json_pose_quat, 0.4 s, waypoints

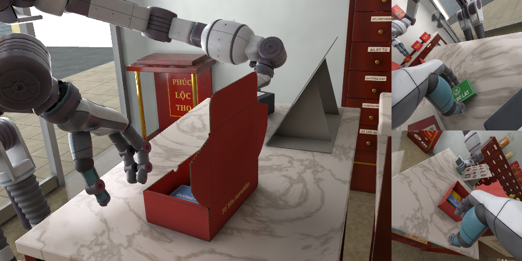R 636 -249 161, 25 -4 -97, 13 99 0, 60, tips 21 18 153, 30 98 155, 6 98 154. L 657 428 26, 7 -8 -99, 53 84 -4, 53, tips 21 -20 153, 30 -94 155, 6 -94 154. Base. Camera 1013 -736 482, -39 85 -36, 92 40 -6
{"right": {"position": [0.636, -0.249, 0.161], "rotation": [0.129, 0.067, 0.989, -0.011], "gripper": 0.060, "thumb": [0.021, 0.018, 0.153], "index": [0.030, 0.098, 0.155], "middle": [0.006, 0.098, 0.154]}, "left": {"position": [0.657, 0.428, 0.026], "rotation": [0.043, 0.277, 0.959, -0.031], "gripper": 0.053, "thumb": [0.021, -0.020, 0.153], "index": [0.030, -0.094, 0.155], "middle": [0.006, -0.094, 0.154]}, "base": [0.000, 0.000, 0.000]}

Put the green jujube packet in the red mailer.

{"right": {"index": [0.030, 0.097, 0.155]}, "left": {"position": [0.659, 0.406, 0.097], "rotation": [0.044, 0.255, 0.966, -0.030], "gripper": 0.038, "thumb": [0.022, -0.032, 0.151], "index": [0.030, -0.086, 0.154], "middle": [0.006, -0.090, 0.153]}}
